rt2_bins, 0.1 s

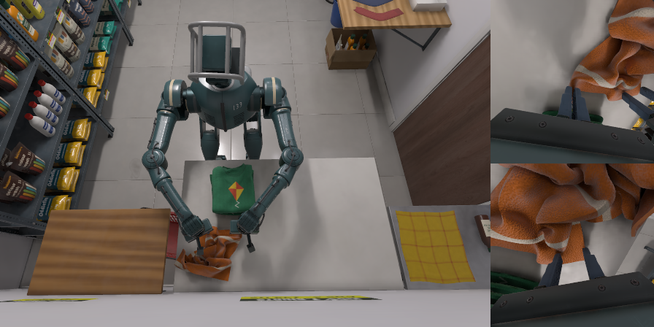R 609 -103 27, 0 0 -100, 45 -89 0, 40. L 604 66 53, 0 -16 -99, 0 -99 16, 4. Base. Camera 781 103 1182, -40 -1 -92, 1 100 -2

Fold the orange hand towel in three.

0 128 128 126 128 128 128 163 128 128 128 128 128 128 243 128 128 128
